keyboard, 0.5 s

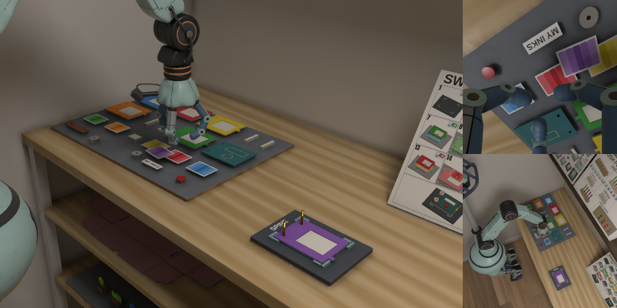R -109 503 1086, 0 100 0, 23 0 97, 36, tips 0 -19 133, 23 13 136, -28 16 136. Base. Camera 580, 1 44 90, 100 -2 0

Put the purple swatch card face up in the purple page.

> a12 w6 q10 thumb 0 2 2 index 1 0 6 middle -7 4 5
